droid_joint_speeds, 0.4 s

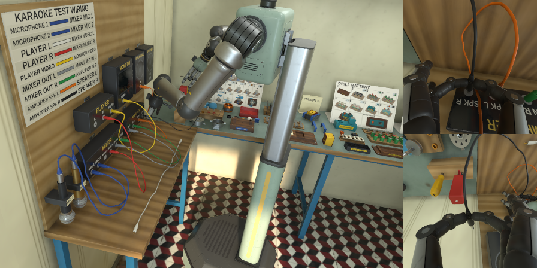R joints 53 69 -67 133 -67 -39 37, 476 -267 292, 50 7 -87, -22 97 -4, 6, tips 0 -14 129, 23 76 145, 0 10 132, -23 77 146. L joints 26 4 -40 78 -35 -79 -2, 581 2 123, 34 2 -94, -24 97 -7, 7, tips 0 14 129, 23 -76 146, 0 -10 132, -23 -77 145. Torso joints 937. Base. Camera -184 1223 821, 30 -82 -48, -91 -39 9

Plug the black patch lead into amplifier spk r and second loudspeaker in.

[0.00, -0.01, 0.00, -0.01, 0.00, 0.00, 0.00, 1.00, 0.000, 0.000, 0.000, 0.000, 0.000, 0.000, 0.000, 0.000, 0.000, 0.000, 0.000, 0.000, 0.07, -0.01, 0.02, -0.12, 0.01, 0.06, -0.04, 1.00, 0.000, -0.018, -0.014, 0.000, 0.000, 0.000, 0.000, 0.023, -0.024, 0.000, -0.003, -0.001, 0.000, 0.000, 0.000, 0.000]
